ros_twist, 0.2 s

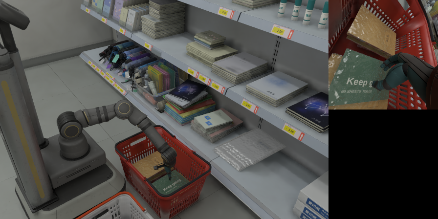R 449 -269 160, -1 -28 -96, 50 83 -24, 42, tips 13 13 105, 18 67 105, 4 68 105. Base. Camera -293 -1158 1378, 52 65 -56, 78 -62 0

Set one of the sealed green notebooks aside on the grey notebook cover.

twist: {linear: {x: -0.002, y: 0.089, z: 0.019}, angular: {x: -0.06, y: 0.30, z: 1.08}}
gripper: {position: 0.046}
thumb: {thumb_x: 0.000, thumb_y: 0.000, thumb_z: 0.000}
index: {index_x: 0.000, index_y: 0.000, index_z: 0.000}
middle: {middle_x: 0.000, middle_y: 0.000, middle_z: 0.000}
cmd_vel: {linear: {x: 0.000, y: 0.000}, angular: {z: 0.00}}
